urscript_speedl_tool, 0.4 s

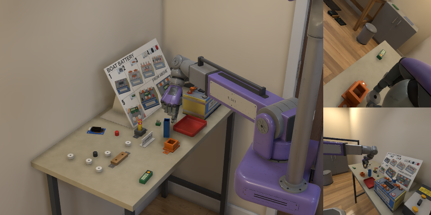R 59 1122 1838, 0 100 -1, -38 -1 -92, 0, tips 15 35 122, 16 69 123, 7 32 70, -8 28 64, -17 30 56. Base. Camera 1245, 0 50 86, 100 0 0

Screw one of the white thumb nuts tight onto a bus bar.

speedl(in_tool([0.050, -0.242, -0.054, -0.01, 0.00, 0.46]), a=5)
rq_move(255)
set_thumb([0.000, 0.000, 0.000])
set_index([0.000, 0.000, 0.000])
set_middle([0.000, 0.000, 0.000])
set_ring([0.000, 0.000, 0.000])
set_little([0.000, 0.000, 0.000])
set_base([0.000, 0.000, 0.000])
